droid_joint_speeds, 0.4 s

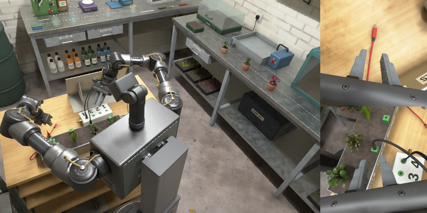R joints 92 41 -85 103 -62 27 59, 509 -129 218, -12 64 -76, 98 19 0, 24. L joints 99 13 -126 65 -40 23 -88, 690 118 91, 17 -31 -94, -88 -48 0, 28. Torso joints 798. Base. Camera -425 475 1257, 44 -57 -69, -75 -66 7

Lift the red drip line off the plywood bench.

[0.00, 0.00, 0.00, 0.00, 0.00, 0.00, 0.00, 0.79, -0.19, -0.10, -0.05, -0.19, 0.07, -0.05, -0.04, 0.75, 0.000, 0.000, 0.000, 0.000]
